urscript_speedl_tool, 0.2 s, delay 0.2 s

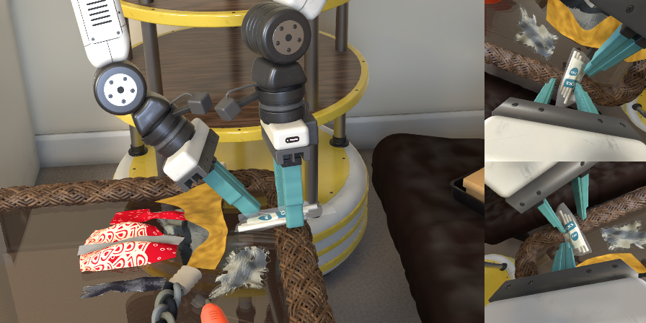R -17 662 1004, 67 74 -8, -12 0 -99, 0. L 42 649 971, 6 99 -13, -17 14 98, 46. Camera 681, -2 50 86, 100 4 0

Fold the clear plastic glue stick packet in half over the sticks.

speedl(in_tool([0.001, 0.000, -0.002, 0.00, 0.00, 0.00]), a=5) # right
rq_move(255) # right
speedl(in_tool([-0.007, 0.013, -0.061, 0.01, 0.00, 0.00]), a=5) # left
rq_move(148) # left
